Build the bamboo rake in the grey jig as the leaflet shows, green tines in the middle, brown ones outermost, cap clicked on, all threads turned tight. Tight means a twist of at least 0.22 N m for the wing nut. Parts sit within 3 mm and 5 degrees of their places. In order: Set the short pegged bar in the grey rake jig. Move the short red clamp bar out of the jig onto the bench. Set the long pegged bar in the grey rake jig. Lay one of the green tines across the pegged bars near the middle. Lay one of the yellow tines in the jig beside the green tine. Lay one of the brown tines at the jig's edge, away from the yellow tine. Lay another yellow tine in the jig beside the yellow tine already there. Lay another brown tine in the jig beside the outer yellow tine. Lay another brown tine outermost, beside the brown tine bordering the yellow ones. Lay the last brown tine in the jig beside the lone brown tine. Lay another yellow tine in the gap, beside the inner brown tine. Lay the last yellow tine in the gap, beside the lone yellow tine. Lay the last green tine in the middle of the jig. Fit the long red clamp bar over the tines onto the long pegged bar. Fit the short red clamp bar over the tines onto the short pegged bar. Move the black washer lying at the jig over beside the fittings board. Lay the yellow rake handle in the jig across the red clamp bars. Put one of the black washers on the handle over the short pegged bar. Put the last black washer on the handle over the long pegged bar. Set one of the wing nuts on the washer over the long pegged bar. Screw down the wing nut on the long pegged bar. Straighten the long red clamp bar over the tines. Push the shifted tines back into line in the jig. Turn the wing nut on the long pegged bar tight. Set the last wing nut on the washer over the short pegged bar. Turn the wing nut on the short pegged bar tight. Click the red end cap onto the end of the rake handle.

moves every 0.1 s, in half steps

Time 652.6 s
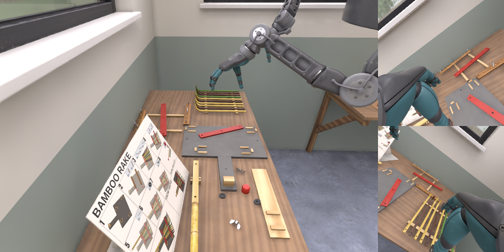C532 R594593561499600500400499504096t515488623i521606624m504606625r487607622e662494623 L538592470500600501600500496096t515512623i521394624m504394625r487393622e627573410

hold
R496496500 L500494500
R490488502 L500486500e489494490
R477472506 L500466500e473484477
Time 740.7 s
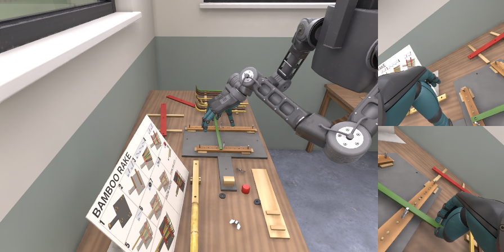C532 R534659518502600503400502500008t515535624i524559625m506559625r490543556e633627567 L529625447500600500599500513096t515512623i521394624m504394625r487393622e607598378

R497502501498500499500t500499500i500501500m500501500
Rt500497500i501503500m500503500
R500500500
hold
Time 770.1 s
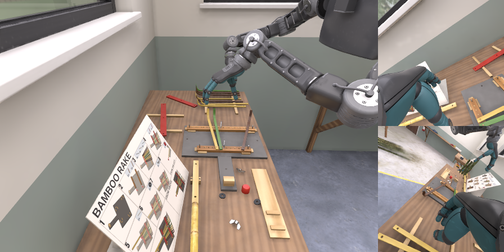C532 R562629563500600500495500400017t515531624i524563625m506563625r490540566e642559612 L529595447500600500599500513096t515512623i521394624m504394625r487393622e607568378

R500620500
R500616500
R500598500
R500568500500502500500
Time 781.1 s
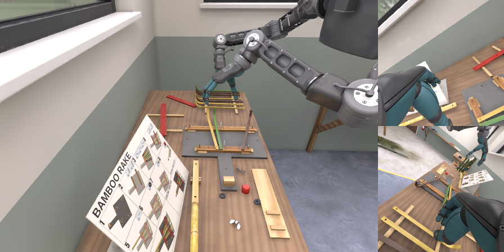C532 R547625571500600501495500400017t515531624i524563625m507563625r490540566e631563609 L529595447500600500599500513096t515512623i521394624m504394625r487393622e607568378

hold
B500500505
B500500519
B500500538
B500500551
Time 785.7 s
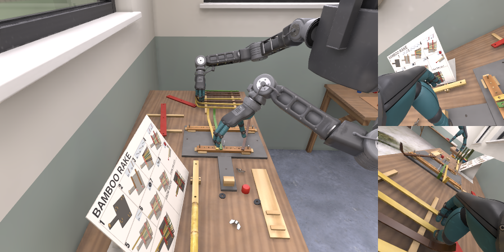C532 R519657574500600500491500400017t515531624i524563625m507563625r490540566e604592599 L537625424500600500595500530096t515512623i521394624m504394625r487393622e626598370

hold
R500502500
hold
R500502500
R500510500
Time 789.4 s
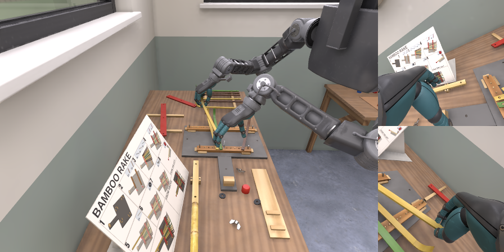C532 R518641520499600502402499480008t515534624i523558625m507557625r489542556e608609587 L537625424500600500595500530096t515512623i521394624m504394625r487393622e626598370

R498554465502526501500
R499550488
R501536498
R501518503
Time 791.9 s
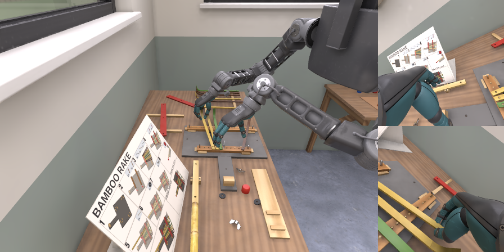C532 R517657517500600502402500483008t515534624i524558625m506557625r489543556e610615580 L537625424500600500595500530096t515512623i521394624m504394625r487393622e626598370

hold
R500504500498500499500
R500510500496500498500
R499512502496500498500
R499510502496500500500t500512496i499494498m500495498
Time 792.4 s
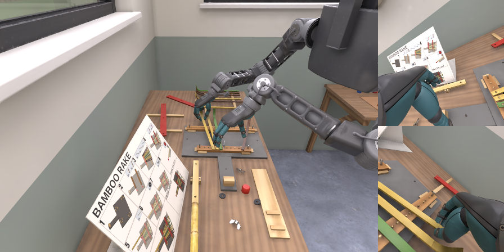C532 R517658517501600500402501483008t515534624i524558625m506557625r489543556e611615580 L537625424500600500595500530096t515512623i521394624m504394625r487393622e626598370

R497506501t500504499i500498499m500498499
Rt500499500i500501500m500501500
Rt500497500i500503500m500503500
Rt500497500i500503500m500503500
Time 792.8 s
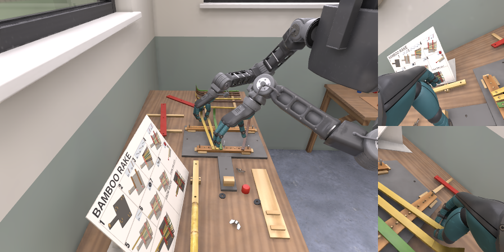C532 R517659517501600498402500483013t515531624i524560625m506559625r489543556e611615580 L536625424500600500595500530096t515512623i521394624m504394625r487393622e626598370

hold
Rt500500499m500503500r500499501
Rt500501500i500501500r500499505
hold
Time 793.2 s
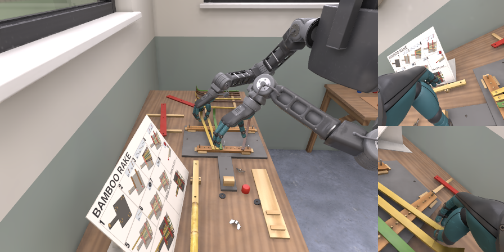C532 R517659517501600498402500483016t515531624i524562625m506562625r489542559e611615580 L536625424500600500595500530096t515512623i521394624m504394625r487393622e626598370

Ri500501500r500499505
Rr501499505
R500494500r501499504
R500488500r500499503
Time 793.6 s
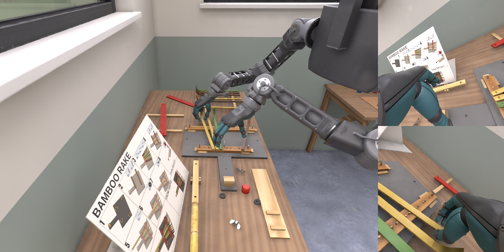C532 R517658517501600498402500483016t515531624i524563625m506563625r490541565e611615580 L537625424500600500595500530096t515512623i521394624m504394625r487393622e626598370

R500482500
R500484500
R500490500
hold
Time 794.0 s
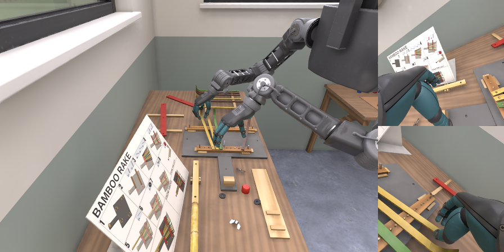C532 R517656517501600499402500483016t515531624i524563625m506563625r490540566e610615581 L537625424500600500595500530096t515512623i521394624m504394625r487393622e626598370

hold
R501500498
R501498498t500498500i500501500m500501500
R500488500
R499474502t500499500
R499450506500496500500
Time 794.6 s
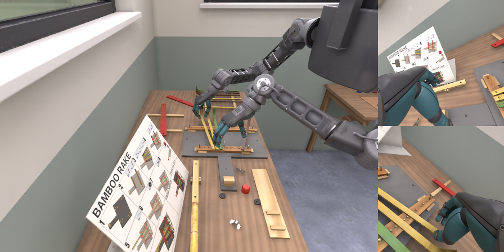C532 R517653517501600498402500483019t515530624i524563625m506564626r490540566e610614581 L537625424500600500595500530096t515512623i521394624m504394625r487393622e626598370

R501434516500490500500
R503444547501474498500
R508466576501458498500
R511486602500442500500
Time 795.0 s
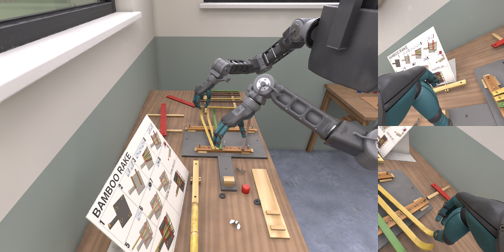C532 R518643525501600499406501466019t515530624i524563625m506564626r490540566e610605591 L536625424500600500595500530096t515512623i521394624m504394625r487393622e626598370

R513494615500434500500
R516498618500432500500e531408572
R524498616499432502500e533438546
R545498610499432502500e543472526
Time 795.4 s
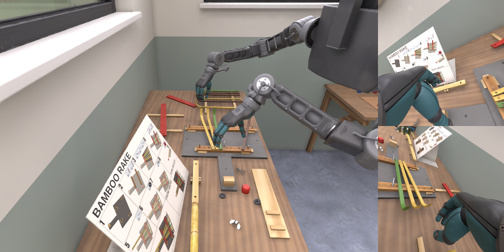C532 R521642549501600500432501427019t515530624i524563625m506564626r490540566e617587606 L536625424500600501595500530096t515512623i521394624m504394625r487393622e626598370

R564498607500432500500
R575500603500432500500
R574502601500434500500
R567518588500442500500
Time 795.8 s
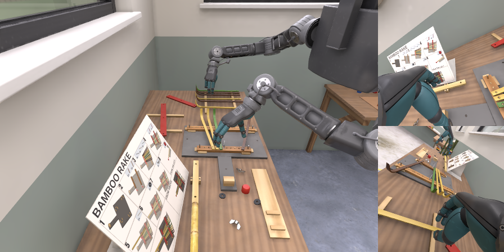C532 R535641571499600500472500404019t515530624i524563625m506564626r490540566e627587609 L537625424500600501595500530096t515512623i521394624m504394625r487393622e626598370

R558538572501452498500
R538560544501470498500
R517572520501486498500
R504562505501496498500
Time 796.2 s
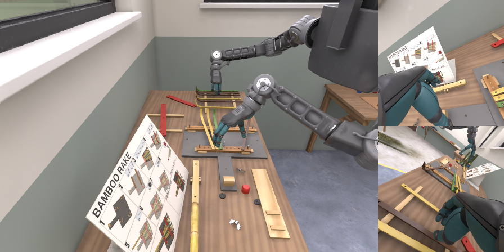C532 R544652581499600500495500400019t515530624i524563625m506564626r490540566e628589608 L537625424500600500595500530096t515512623i521394624m504394625r487393622e626598370

R500542500e490504497
R500520500
hold
hold
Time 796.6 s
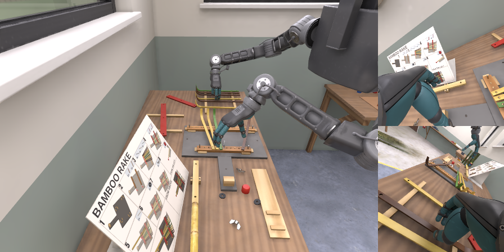C532 R544657581500600500496500400019t515530624i524563625m506564626r490540566e627589608 L536625424500600500595500530096t515512623i521394624m504394625r487393622e626598370

R501512498
R500522500
R502528501
R502526501
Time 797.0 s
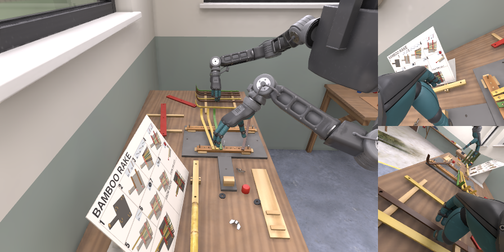C532 R544661581500600500496500400019t515530624i524563625m506564626r490540566e627590607 L536625424500600500595500530096t515512623i521394624m504394625r487393622e626598370

R500518500
hold
hold
Rt500505500i500496500m500494500
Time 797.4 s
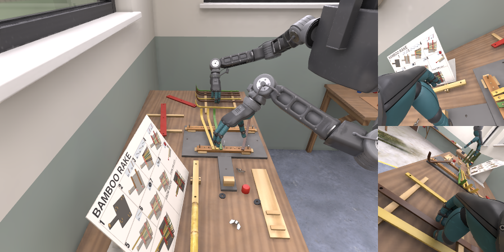C532 R544663581500600500496500400019t515530624i524563625m506564626r490540566e626591606 L536625424500600500595500530096t515512623i521394624m504394625r487393622e626598370

hold
Rt500505500i500495500m500494500
Rt499500500i500495500m500499499
Ri500495500
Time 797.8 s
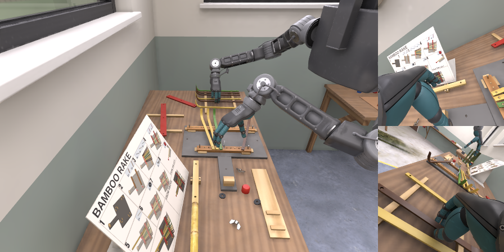C532 R544663581500600500496500400011t515533625i524559626m507559626r490540566e626591606 L536625424500600500595500530096t515512623i521394624m504394625r487393622e626598370

Rt500506498i499499499m500497498
Rt502513496i499498498m499494498r500501498
Rt502518494i498495497m499492497r500500497
Ri498493498m499492497
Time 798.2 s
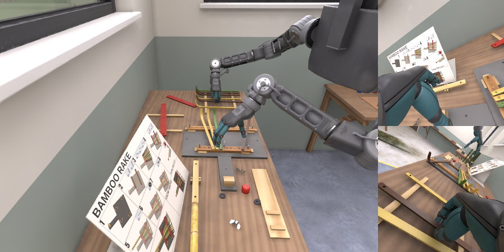C532 R544663581500600500496500400009t515535624i524559625m506558625r490541564e626591606 L537625424500600500595500530096t515512623i521394624m504394625r487393622e626598370

Rm500492497r500500497
Rt501515495r500500497
hold
Rr500501497
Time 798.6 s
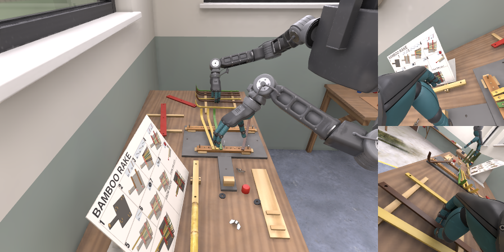C532 R544663581500600500496500400008t515535624i523559625m507557625r490540561e626591606 L536625424500600500595500530096t515512623i521394624m504394625r487393622e626598370

R500492500
R501484498
R497476492m499492496r500501498
R496478482
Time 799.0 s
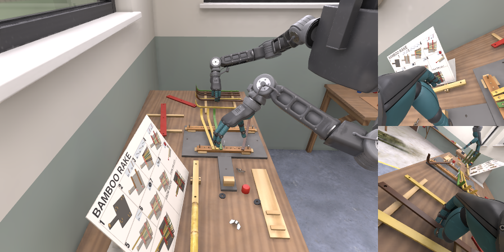C532 R544660581500600500495500400008t515535624i523558625m506557625r490542558e627590607 L537625424500600500595500530096t515512623i521394624m504394625r487393622e626598370

R493494474
R494514472r500501499
R496522482
R499520493t500511497i500495498m500494498
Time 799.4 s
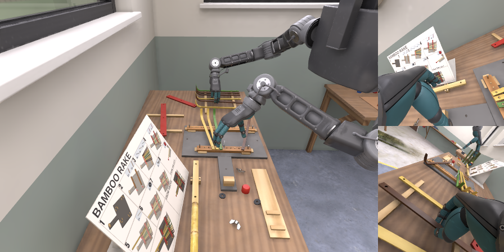C532 R542661576500600500496500400008t515535624i523558625m506557625r490543556e625591606 L536625424500600500595500530096t515512623i521394624m504394625r487393622e626598370

R500512500t500504499i500498499m500498499
Rt500499500i500501500m500501500r500499501
Rt500497500i499504500m500503500
Rt500496500i499504500m500504500
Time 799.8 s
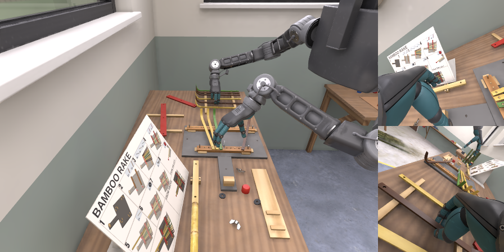C532 R542663576500600500496500400012t515532624i523560625m506559625r490542557e625592606 L536625424500600500595500530096t515512623i521394624m504394625r487393622e626598370

hold
Rt500499500i501502500m500503500r500499503
Rm500502500r500499505
Rr500499506
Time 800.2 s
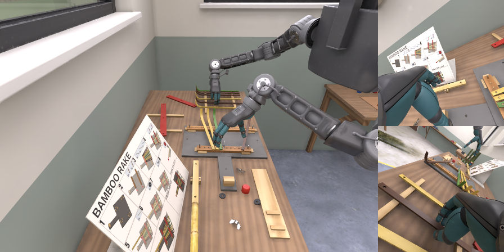C532 R542663576500600500496500400018t515530624i523563625m506563625r490541560e625592606 L536625424500600500595500530096t515512623i521394624m504394625r487393622e626598370

Rr500499505
hold
Rr500500502
hold
R500498500
